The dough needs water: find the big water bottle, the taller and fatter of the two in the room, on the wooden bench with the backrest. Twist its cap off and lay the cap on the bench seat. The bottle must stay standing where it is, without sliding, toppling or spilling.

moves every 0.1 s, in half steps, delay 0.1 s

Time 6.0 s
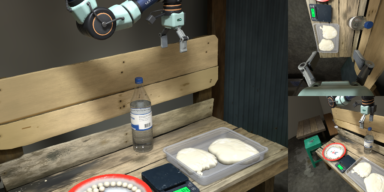C521 R520578561500600500444500583096e459544521

hold
R496502503500508500500
R489506508500518500500
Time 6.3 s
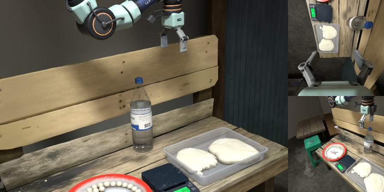C521 R520578561500600500445500584096e459544521

R476512517500538500500
R463518526500562500500
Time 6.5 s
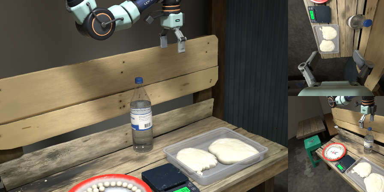C521 R518579562500600500457500590096e457545521

R453524532500576500500
R448526537500584500500
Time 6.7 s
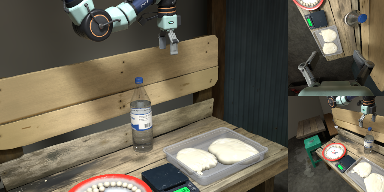C521 R513582566500600500483501599096e454546522

R448524537502586501500
R446522538502588501500
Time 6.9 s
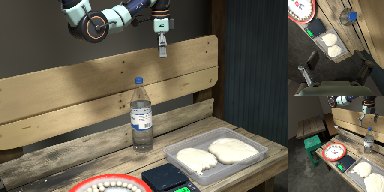C521 R507584570500600500514500599096e451547522

R447520536502586501500
R447520539502586501500
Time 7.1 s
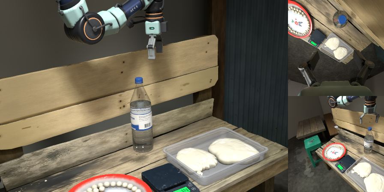C521 R500587575500600500551500586096e448548522

R448518537502584501500
R447516536500584500500
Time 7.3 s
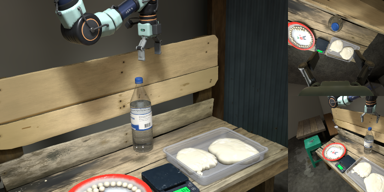C521 R495589579500600500575500566096e446548523

R455514533500574500500
R462512528502562501500
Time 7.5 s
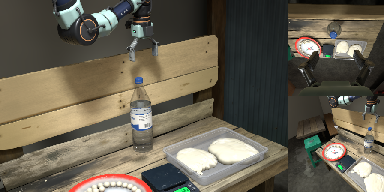C521 R491590582500600499587500549096e444548524

R471508519502546501500
R481504511502528501500
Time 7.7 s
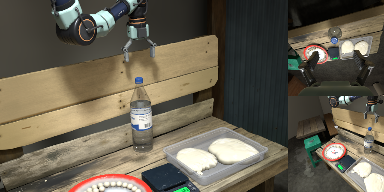C521 R488591584500600500595500533096e443549524

R492502507502516501500
hold
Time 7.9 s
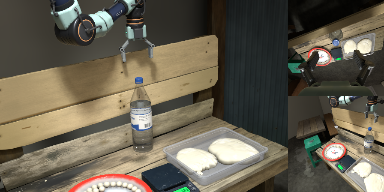C521 R487591585500600500597500526096e442549524

R499500502
hold
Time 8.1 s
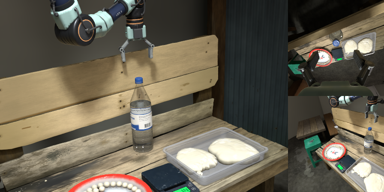C521 R486591585500600500597500526096e442549524

hold
R500502500
R501514498
R501530498498500499460
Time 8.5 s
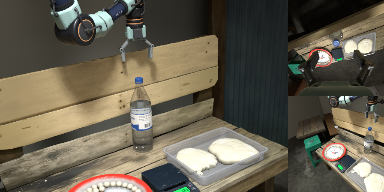C521 R486592585500600500597500526096e442549524

R501546498498500499460
R500558500500500500460
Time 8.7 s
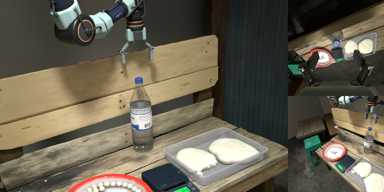C521 R487595585500600499597500526090e442549524

R499560497500500500463
R501550498
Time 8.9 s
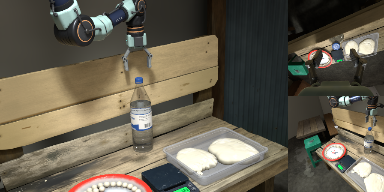C521 R487602584500600499597500526065e442549523

R500536500
R500522500
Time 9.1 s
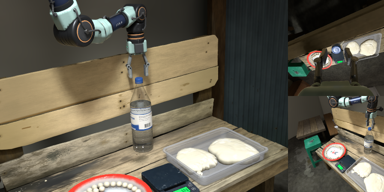C521 R487608584500600499597500526048e442549523

R500510500
hold
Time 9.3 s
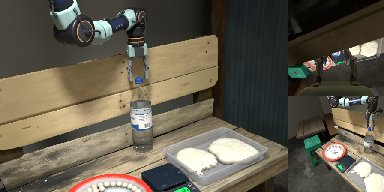C521 R487609584500600499597500526048e441549523

hold
R500500500502500501460
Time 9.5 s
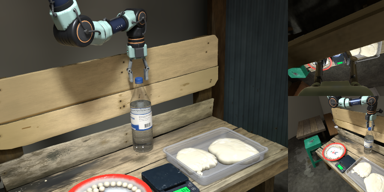C521 R487609584500600499597500526048e441549523

R500500500500500500460
R500500500500500500460
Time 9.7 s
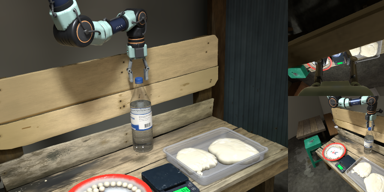C521 R487609584500600500597500526042e441549523

R500500500500500500460
R501500498500500500469
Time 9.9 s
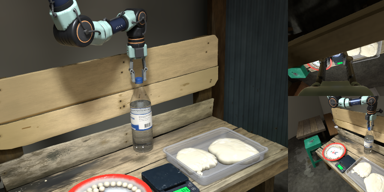C521 R487609584500600500597500526031e441549523

hold
R498502499
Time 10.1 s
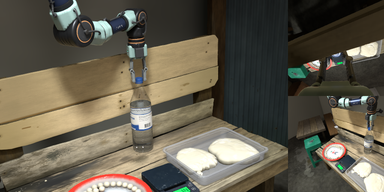C521 R487609584500600500597500526030e441549523

R497506496
R497512496
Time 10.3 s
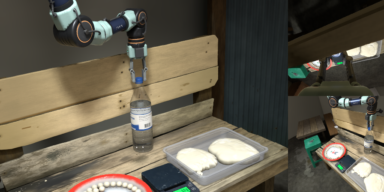C521 R487609584500600500597500526030e441549523

R496516494
R495520493499500502500
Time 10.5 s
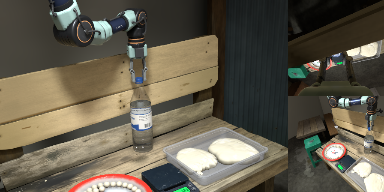C521 R487609584500600500597500526030e441549523

R494524490
hold
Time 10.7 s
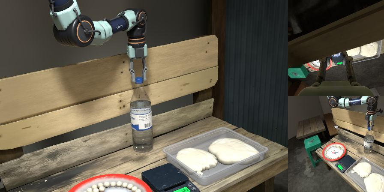C521 R487609584500600500597500526030e441549523

R494526490
hold
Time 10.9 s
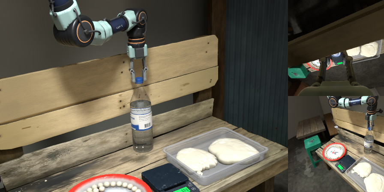C521 R487609584500600500597500526030e441549523

hold
R492526489497496501500
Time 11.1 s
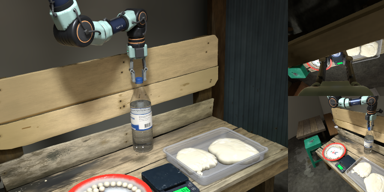C521 R487609584500600500597500526030e441549523

R491526491497492501500
R492526489497482501500
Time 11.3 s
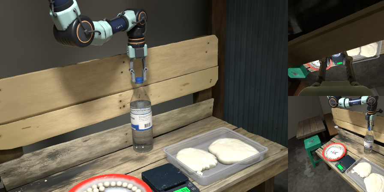C521 R487609584500600500596500528030e441549523

R492526489499470502500
R492526489499462502500
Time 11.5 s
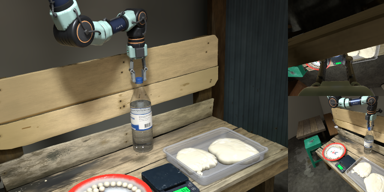C521 R487609584500600500593500536030e441550522

R492526489497458501500
R491524491497456501500
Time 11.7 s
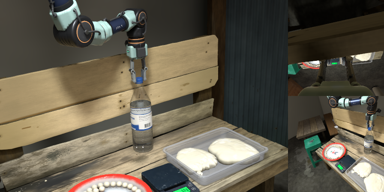C521 R487609584500600500587500549030e441550522

R492524489497458501500
R492524489497458501500
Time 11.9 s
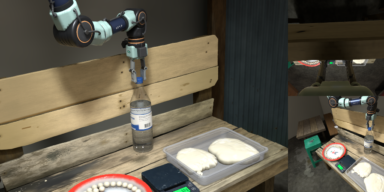C521 R487609584500600500579500562030e441550522

R492524489497460501500
R492526489497474501500
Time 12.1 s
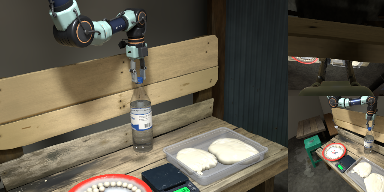C521 R487609584500600500569500573030e441550522

R492526489497490501500
hold
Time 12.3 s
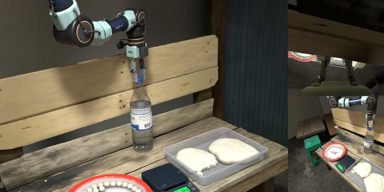C521 R487609584500600500566500575030e441550522

hold
R493522492497486501500
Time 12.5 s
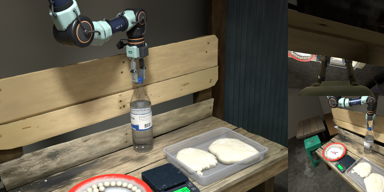C521 R487609584501600500566500575030e441550522

R495518493497472501500
R496514496497464501500
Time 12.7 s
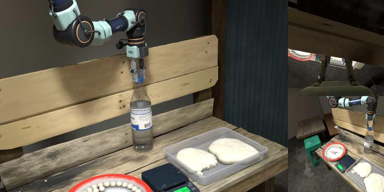C521 R487609584501600500558500581030e441550523

R497510496498462499500
R499508497500458500500
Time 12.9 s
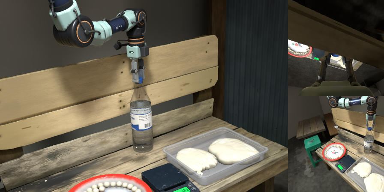C521 R487609584501600500547500589030e441550523

R498504499500454500500
R498504499498432499500
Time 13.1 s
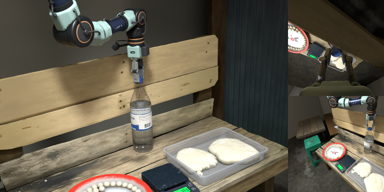C521 R487609584501600500526500597030e441550523

R500504500500408500500
R500504500500394500500
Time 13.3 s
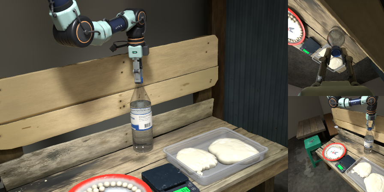C521 R487609584501600500500500600030e441550523

R498504499500392500500
R498504499500390500500
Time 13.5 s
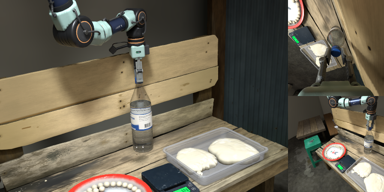C521 R487609584501600500462500593030e441550522

R498504499500388500500
R498504499500392500500
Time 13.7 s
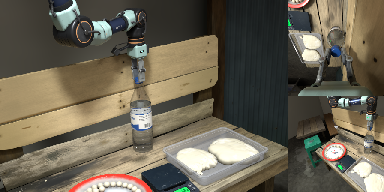C521 R487609584500600501429500570030e441550522

R498504499500390500500
R498504499500390500500
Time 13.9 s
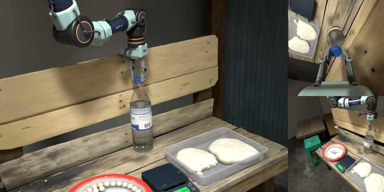C521 R487609584500600501407500537030e441550522

R500504500501390498500
R498504499501388498500
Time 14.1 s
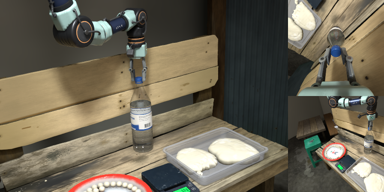C521 R487609584500600501400500499030e441550522

R498502499500388500500
R500502500500390500500
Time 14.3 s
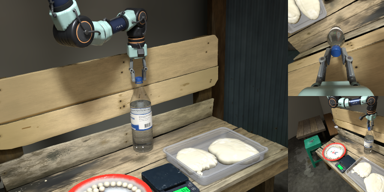C521 R487609584499600501409500459030e441549523

R500502500501392498500
R498502499501392498500
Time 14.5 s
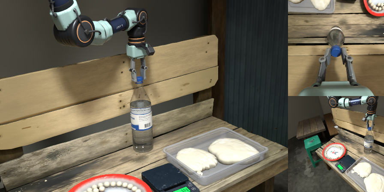C521 R487609584499600500432500427030e442549523

R498502499501392498500
R500502500502392501500
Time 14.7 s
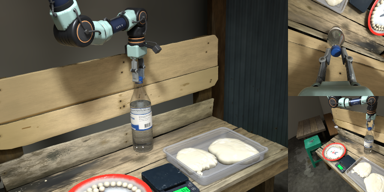C521 R487608584499600500465500406030e442549523

R500502500502392501500
R498502499502400501500
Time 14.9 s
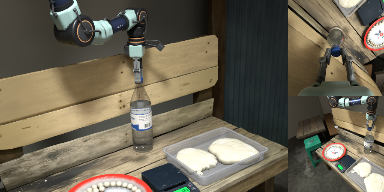C521 R487608584499600499504499400030e442549523

R498502499502416501500
R500500500502434501500
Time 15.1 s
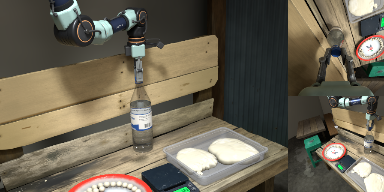C521 R487608584499600499535500406030e442549523

R500498500502454501500
R500496500500466500500
